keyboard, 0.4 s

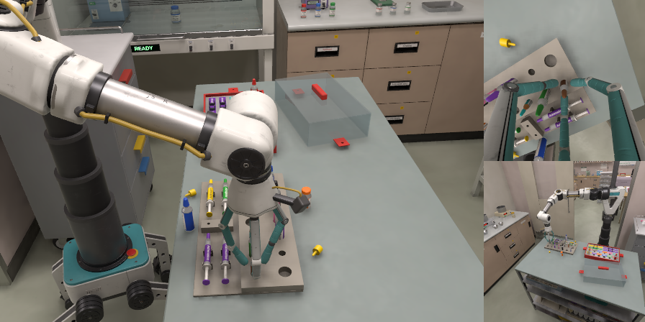R 1 583 516, 0 100 0, -84 0 -54, 27, tips 0 -20 199, 17 10 199, -17 10 199. Base. Camera 629, -2 57 82, 100 4 0

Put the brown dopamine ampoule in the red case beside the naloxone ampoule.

> x11 thumb 0 4 0 index -5 -3 0 middle 5 -3 0
